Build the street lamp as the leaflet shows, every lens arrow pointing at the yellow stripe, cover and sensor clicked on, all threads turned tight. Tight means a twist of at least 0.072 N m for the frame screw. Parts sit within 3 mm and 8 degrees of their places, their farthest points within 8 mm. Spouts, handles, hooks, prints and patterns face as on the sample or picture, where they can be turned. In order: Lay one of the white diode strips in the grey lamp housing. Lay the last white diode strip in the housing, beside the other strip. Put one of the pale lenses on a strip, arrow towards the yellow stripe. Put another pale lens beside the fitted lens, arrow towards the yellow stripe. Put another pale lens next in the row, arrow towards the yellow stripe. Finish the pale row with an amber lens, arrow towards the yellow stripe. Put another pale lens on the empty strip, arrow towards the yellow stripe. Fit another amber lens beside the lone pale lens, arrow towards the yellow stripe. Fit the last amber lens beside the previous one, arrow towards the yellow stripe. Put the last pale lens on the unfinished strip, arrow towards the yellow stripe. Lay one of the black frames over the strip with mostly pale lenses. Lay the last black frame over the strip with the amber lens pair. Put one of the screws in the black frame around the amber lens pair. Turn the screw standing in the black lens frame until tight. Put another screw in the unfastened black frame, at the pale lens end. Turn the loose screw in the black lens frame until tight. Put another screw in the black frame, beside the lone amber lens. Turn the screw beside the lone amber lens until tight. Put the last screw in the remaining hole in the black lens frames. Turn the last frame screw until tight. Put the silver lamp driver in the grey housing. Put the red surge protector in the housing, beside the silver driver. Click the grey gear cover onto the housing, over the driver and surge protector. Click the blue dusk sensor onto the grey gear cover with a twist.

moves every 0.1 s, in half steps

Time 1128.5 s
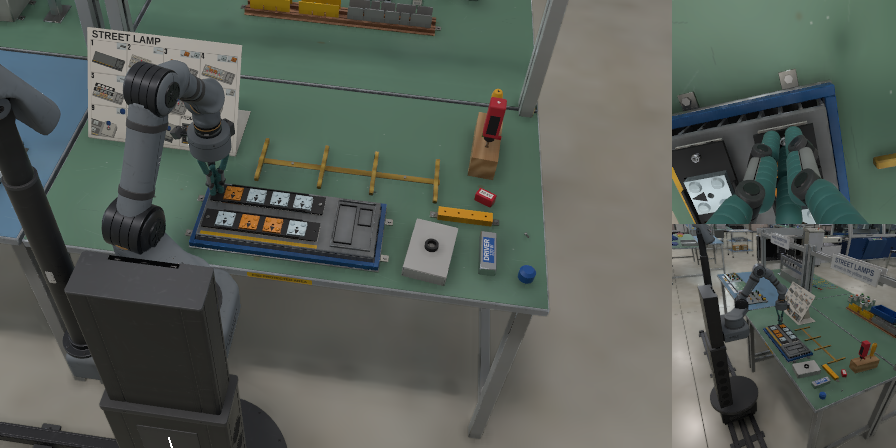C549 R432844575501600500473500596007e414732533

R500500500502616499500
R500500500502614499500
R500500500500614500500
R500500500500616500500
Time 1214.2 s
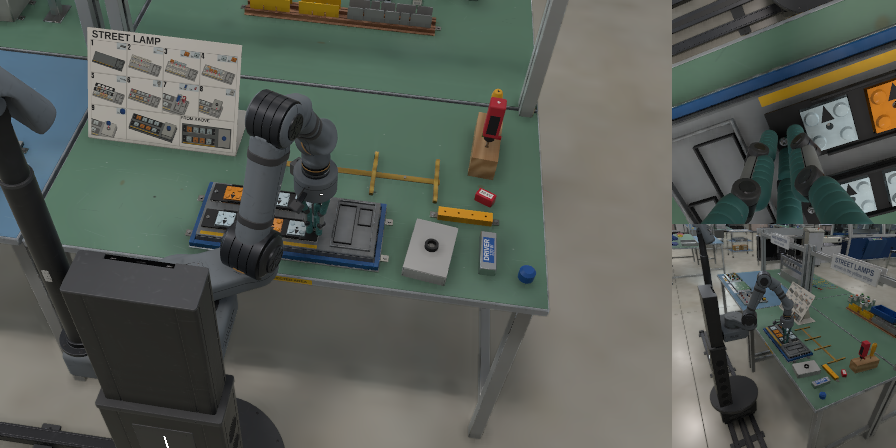C549 R495844543501600500407501464012e475727508

R500500500500384500500
R500500500500384500500
R502500499498384501500
R502500499498382501500
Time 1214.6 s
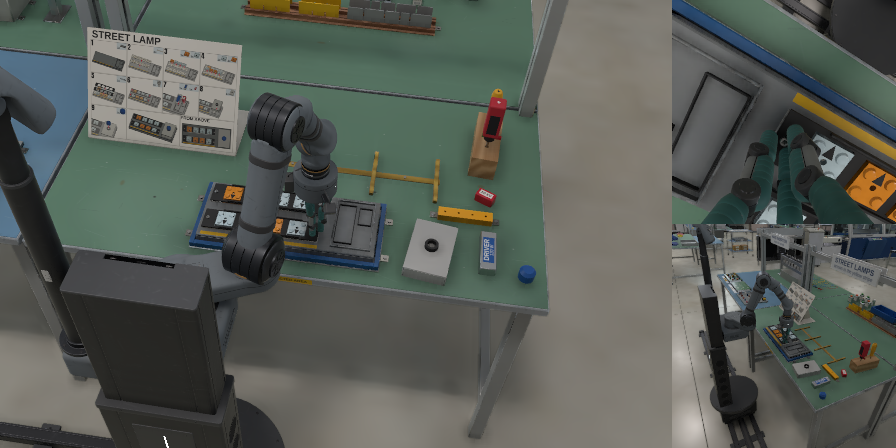C549 R495844543501600500467501406012e476727506

R500500500498382501500
R500500500501384502500
R500500500501392502500
R500500500500432500500
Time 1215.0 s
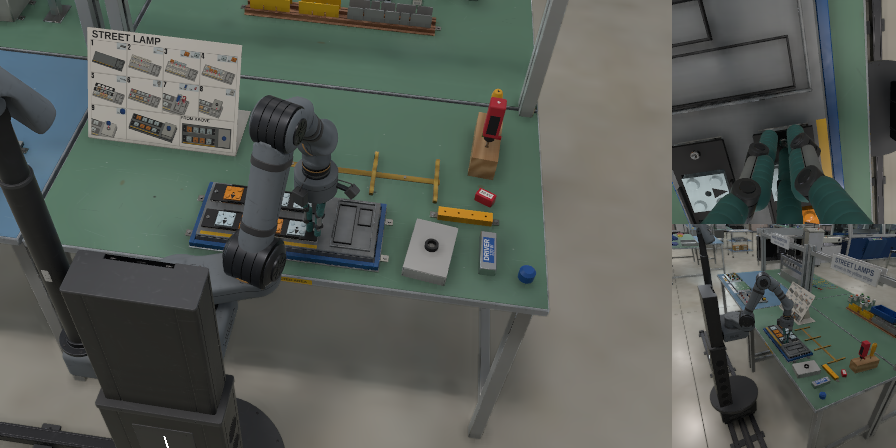C549 R495844543501600500550500413012e477728505

hold
R500500500500496500500
hold
hold
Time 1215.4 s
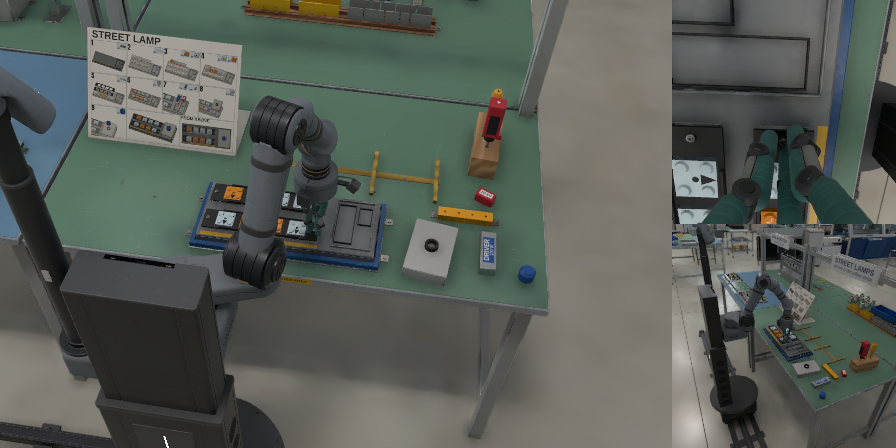C549 R495844543501600500560500420012e477728505

R500500500500502500488
hold
hold
hold
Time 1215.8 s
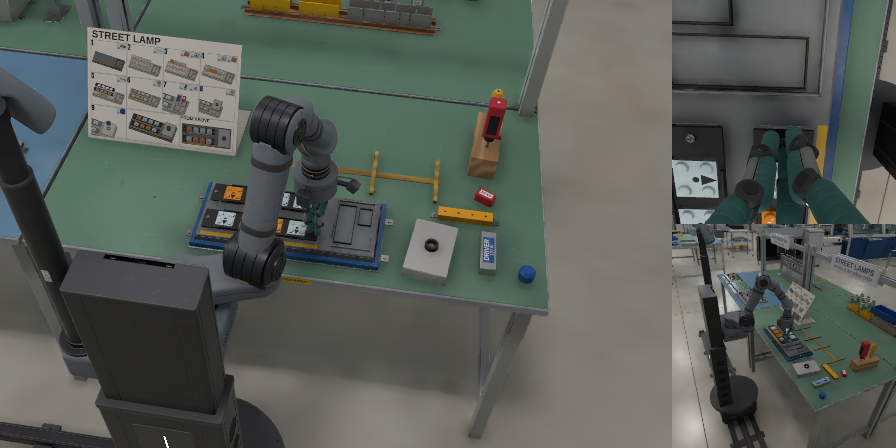C549 R495844543501600500559500419009e477728505

hold
hold
R502500499500508500500
R502500499500548500500
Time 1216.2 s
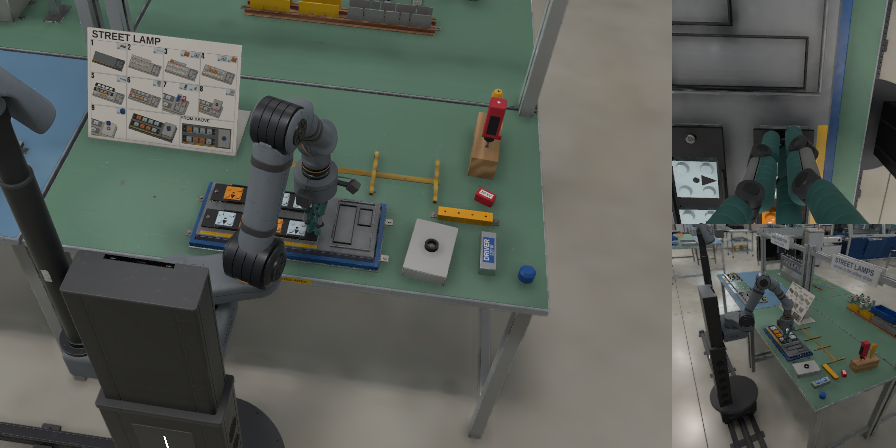C549 R495844543501600500557500418008e477728505

R502500499499590498500e500502500
R502500499499612498500
R502500499502616499500
R502500499502616499500
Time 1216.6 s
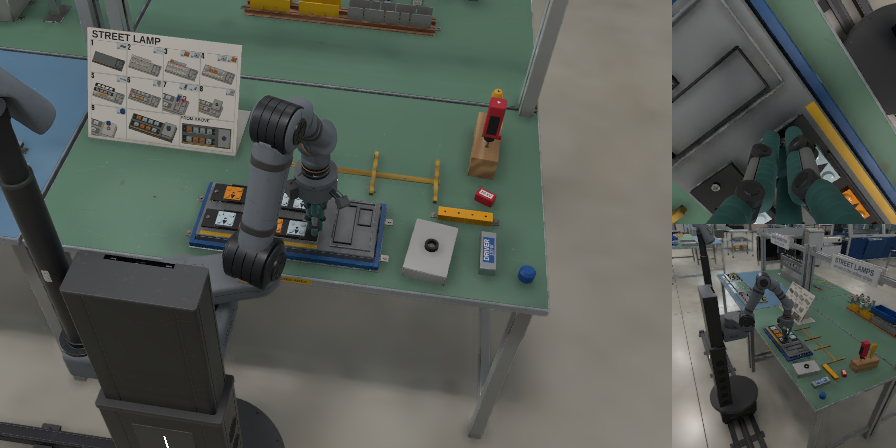C549 R495844543501600500485500401008e477728506

R502500499500616500500
R502500499500616500500
R502500499499616498500
R502500499499616498500
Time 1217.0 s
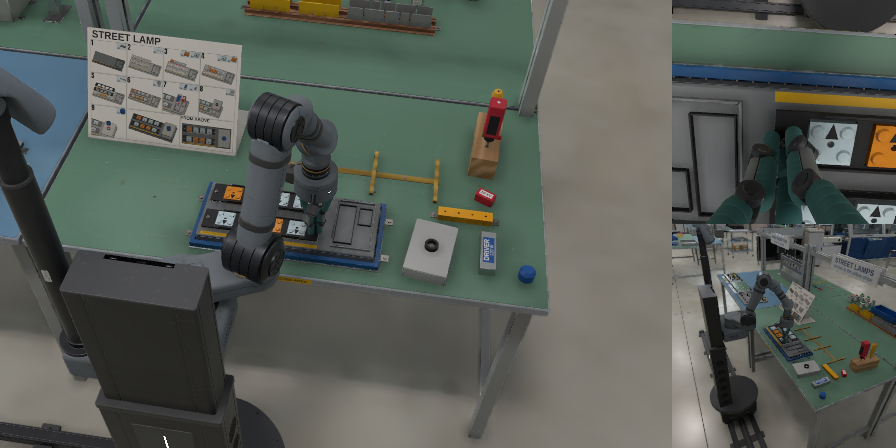C549 R495844543501600500415501447008e476727507

R502500499501616497500
R502500499502616499500
R500500500502616499500
R500500500500616500500
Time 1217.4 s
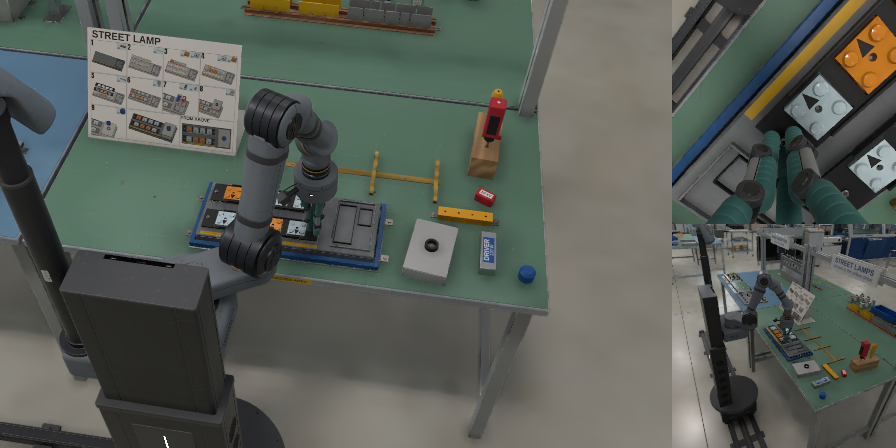C549 R495844543501600500405501532008e474727509

R500500500500616500500
R500500500501616497500
R500500500501616497500e495498504
R500500500500616500500
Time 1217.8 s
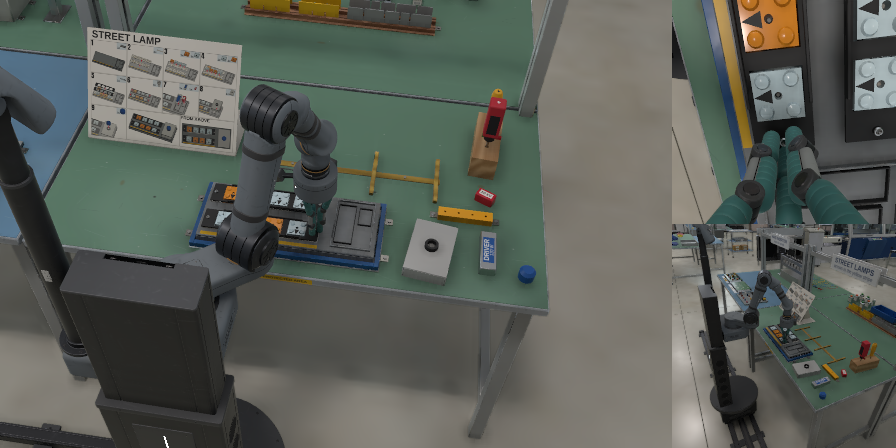C549 R495844543501600500463500593008e473726510

R500500500500616500500
R500500500499616498500
R500500500501616497500
R500500500501614497500
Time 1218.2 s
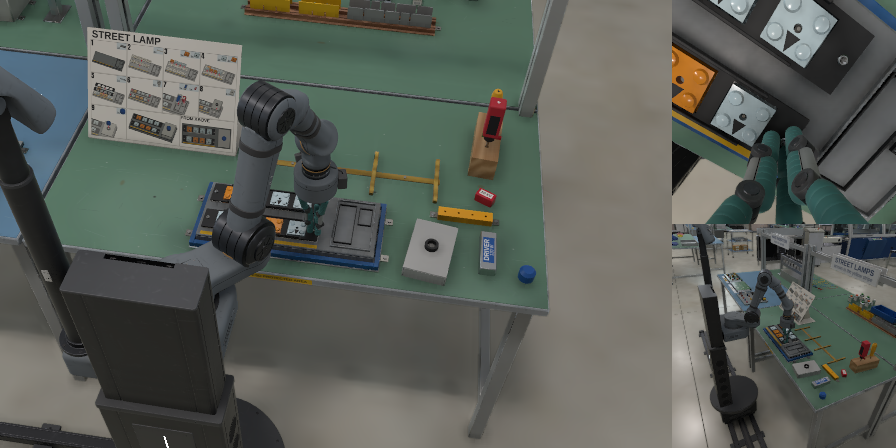C549 R495844543501600500548499588008e471726512

R500500500500614500500
R500500500500614500500
R500500500499616498500
R498500501499616498500
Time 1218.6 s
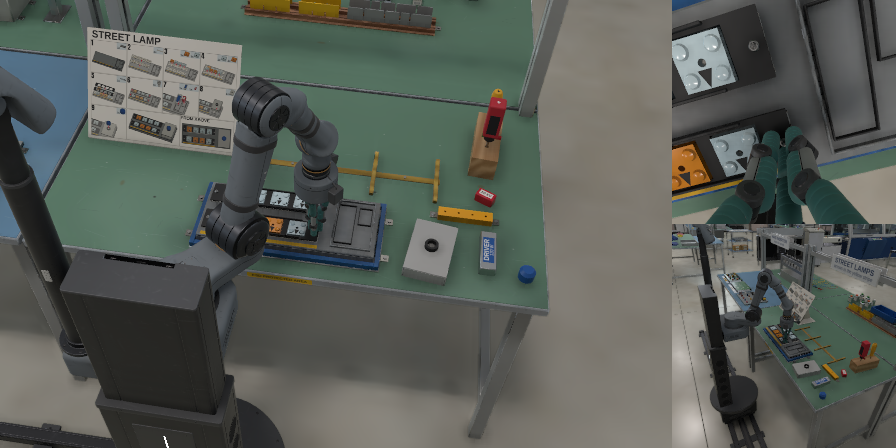C549 R495844543501600500598499521008e469725515

R498500501500608500510
R498500501500566500504
R498500501500524500500
hold
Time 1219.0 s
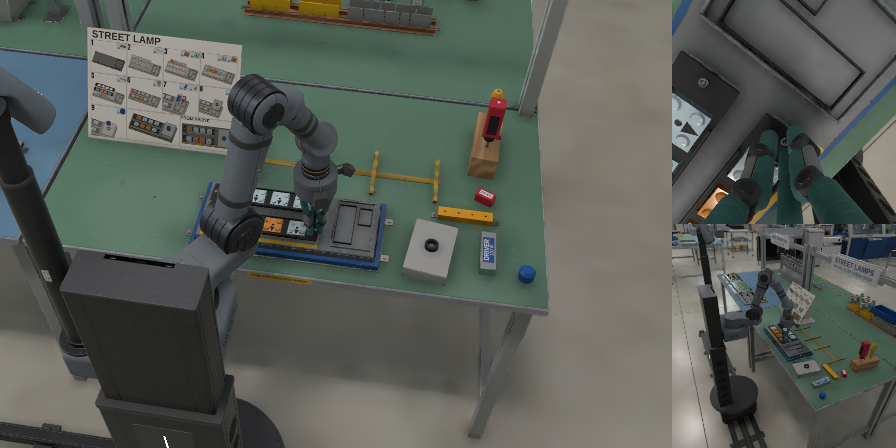C549 R495844543501600500595500469012e467725516

R502500499500490500500
R502500499500450500500e510500491
R500500500500408500500
R500500500500388500500
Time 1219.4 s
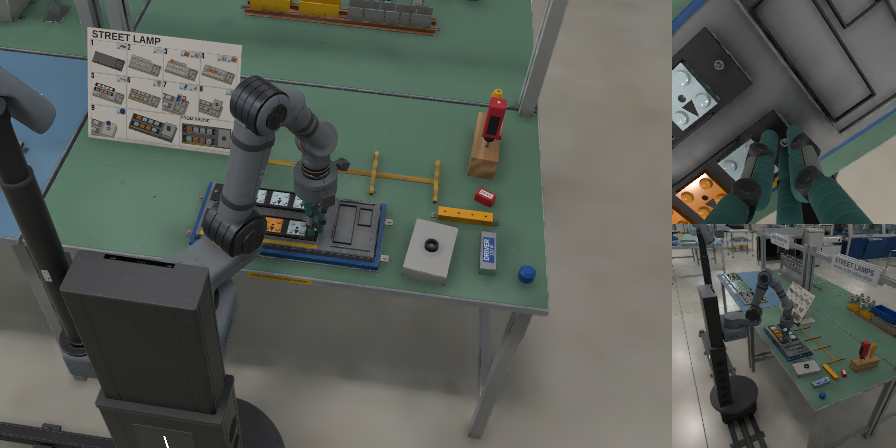C549 R495844543501600500600499504012e468725515

R500500500500386500500
R501500502500384500500
R502500499499384503500
R502500499499384503500
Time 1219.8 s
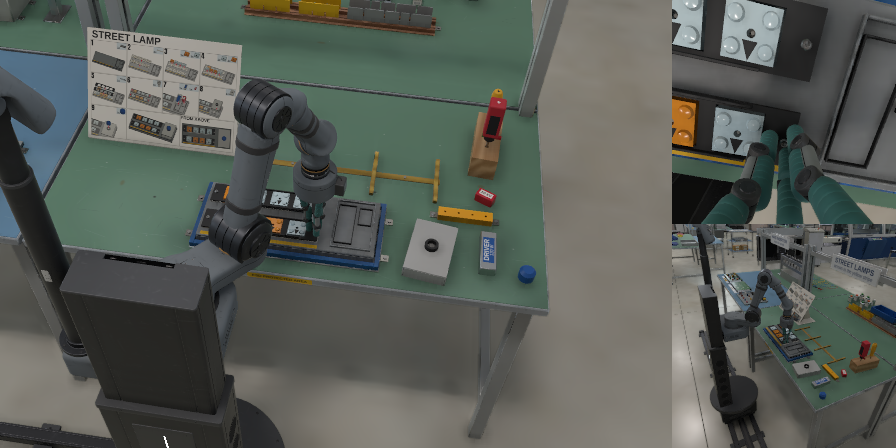C549 R495844543501600500569499572012e470726513

R500500500501384502500
R498500501501384502500
R500500500500386500500e514504485
R502500499500386500500
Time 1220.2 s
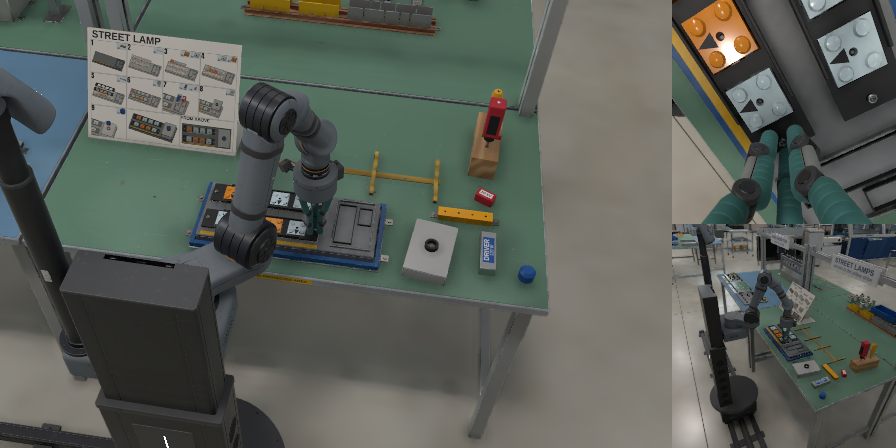C549 R495844544501600500479500598012e473726511

R501500497501384502500
R500500500499384503500
R501500502498386501500
R500500500499384503500
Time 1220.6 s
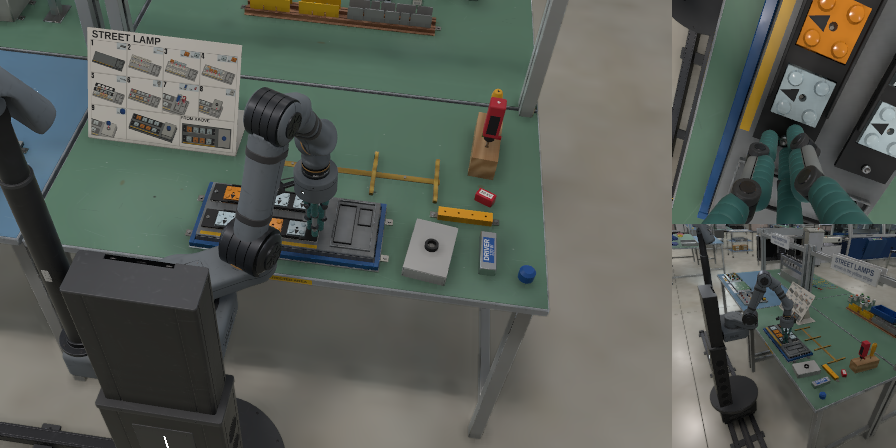C549 R495844544501600500412501547012e474727509

R499500498499384503500
R500500500501384502500
R501500502500384500500
R500500500500386500500
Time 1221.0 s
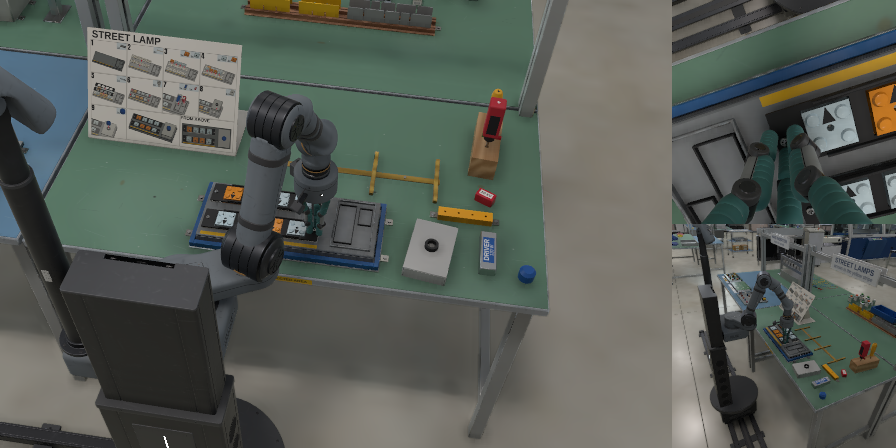C549 R495844543501600500407501463012e475727507

R500500500498384501500
R502500499499384503500
R500500500499384503500
R500500500500386500500
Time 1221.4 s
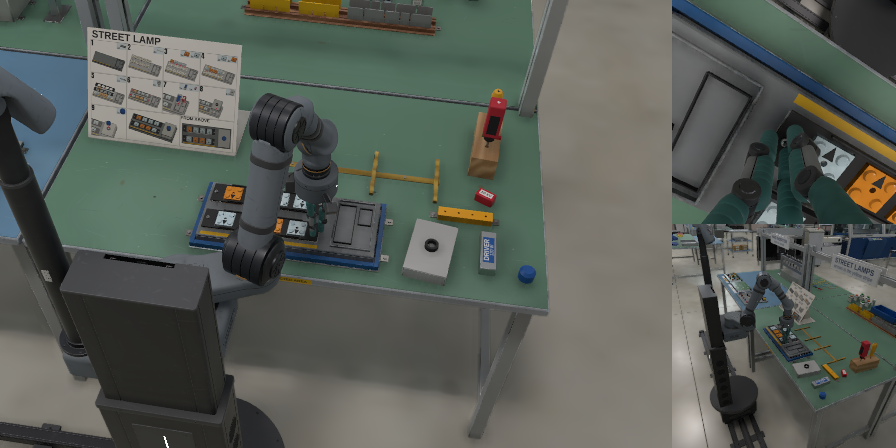C549 R495844543501600500469500405012e476728507

R500500500500384500500
R500500500500384500500
R500500500498392501500
R500500500498434501500
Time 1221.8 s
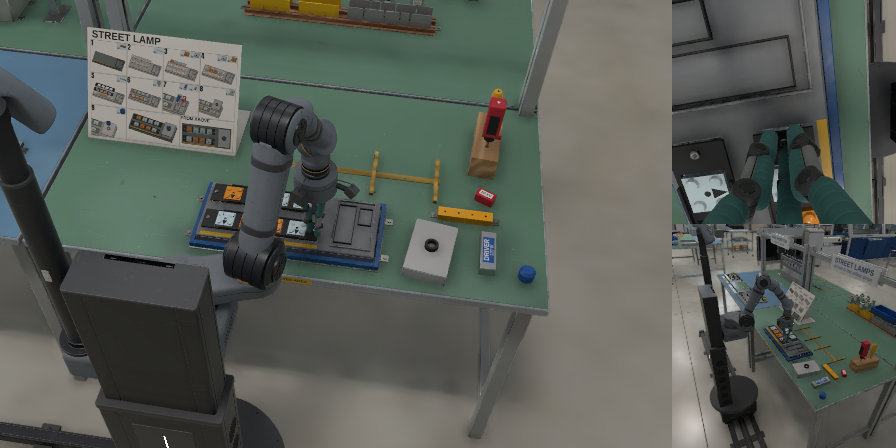C549 R495844543501600500551499414012e477728506

R500500500501476502500
hold
hold
R500500500500502500488
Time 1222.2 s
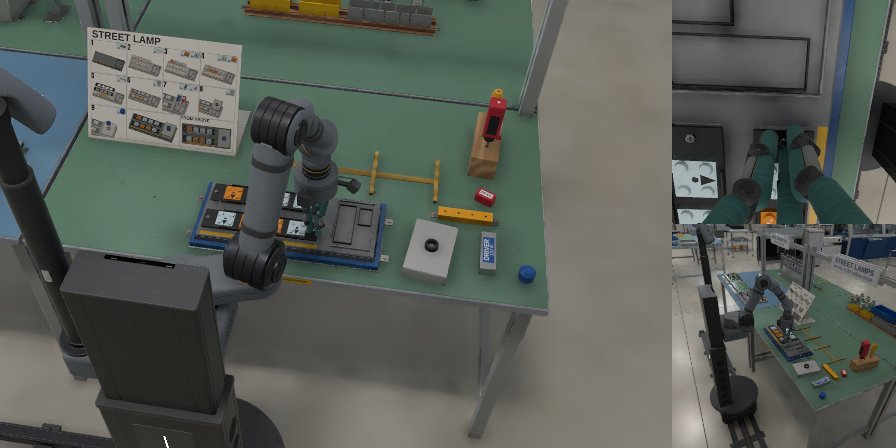C549 R495844543501600500560500420012e477728505

hold
hold
hold
hold
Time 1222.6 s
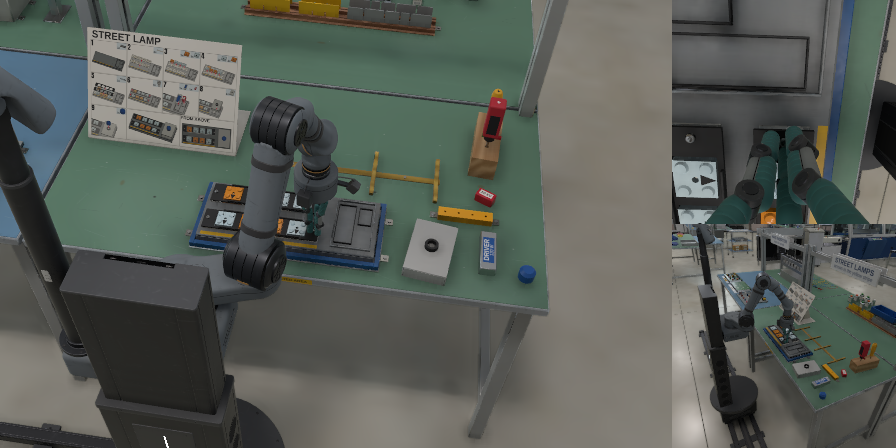C549 R495844543500600500559500419008e477728505

hold
R502500499499508498500
R502500499499548498500
R502500499500590500500
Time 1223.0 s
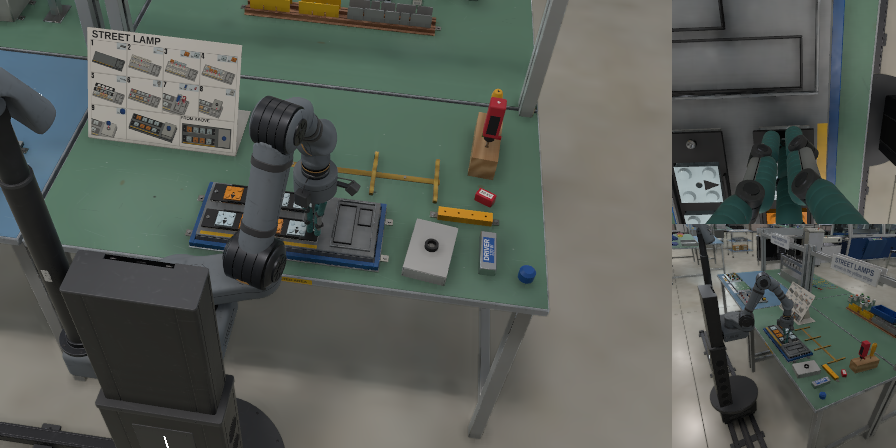C549 R495844543501600500546500411008e477728506

R502500499502610499500
R502500499501616497500
R502500499499616498500e500500500
R502500499500616500500
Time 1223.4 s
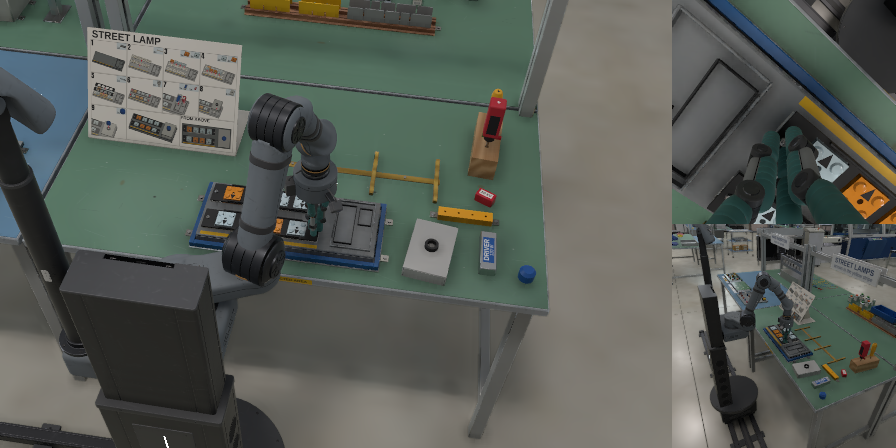C549 R495844543501600500464500407008e476728506

R502500499502616499500
R502500499502616499500
R502500499500616500500
R502500499499616498500
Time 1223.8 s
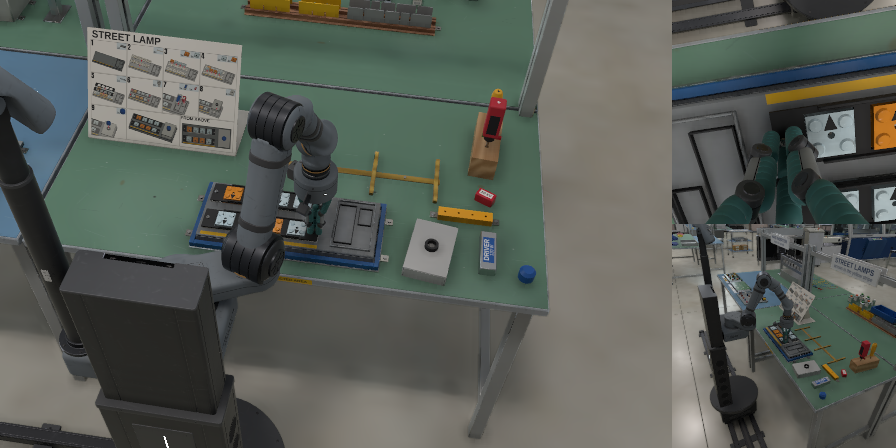C549 R495844543500600500405500468008e476727507

R500500500499616498500
R500500500501616497500
R502500499502616499500
R502500499502614499500
